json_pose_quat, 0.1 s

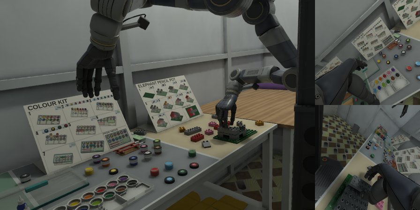R 215 -215 75, 1 3 -100, 30 95 4, 39, tips 15 20 124, 23 73 126, 6 74 125, -10 40 65, -21 39 59. L 362 400 331, 0 0 -100, -95 30 0, 96, tips 15 12 123, 21 -106 124, 4 -106 125, -13 -107 122, -28 -104 102. Base. Camera -95 856 422, 53 -82 -21, -85 -52 -9
{"right": {"position": [0.215, -0.215, 0.075], "rotation": [0.003, 0.150, 0.989, 0.017], "gripper": 0.039, "thumb": [0.015, 0.020, 0.124], "index": [0.023, 0.073, 0.126], "middle": [0.006, 0.074, 0.125], "ring": [-0.010, 0.040, 0.065], "little": [-0.021, 0.039, 0.059]}, "left": {"position": [0.362, 0.400, 0.331], "rotation": [0.001, 0.593, -0.805, 0.000], "gripper": 0.096, "thumb": [0.015, 0.012, 0.123], "index": [0.021, -0.106, 0.124], "middle": [0.004, -0.106, 0.125], "ring": [-0.013, -0.107, 0.122], "little": [-0.028, -0.104, 0.102]}, "base": [0.000, 0.000, 0.000]}

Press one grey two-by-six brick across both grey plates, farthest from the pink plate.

{"right": {"gripper": 0.030, "thumb": [0.015, 0.024, 0.124], "index": [0.023, 0.068, 0.125], "middle": [0.006, 0.069, 0.125], "ring": [-0.010, 0.040, 0.066]}, "left": {"position": [0.363, 0.400, 0.331]}}
